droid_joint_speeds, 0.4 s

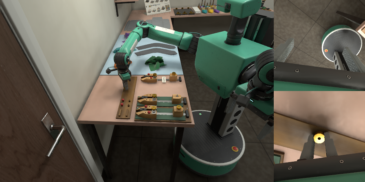R joints 108 41 -109 94 -77 82 48, 624 -230 848, 0 1 -100, 3 -100 -1, 22. L joints 149 74 -114 117 120 -112 46, 399 399 1058, 0 0 -100, 0 -100 0, 110. Torso joints 454. Base. Camera 828 599 1492, -25 -74 -63, -93 37 -7

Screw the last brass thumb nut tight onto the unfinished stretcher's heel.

[0.16, -0.02, 0.06, 0.00, 0.14, 0.16, -0.25, 0.99, 0.00, 0.00, 0.00, 0.00, 0.00, 0.00, 0.00, 0.00, -0.003, 0.000, 0.000, 0.000]
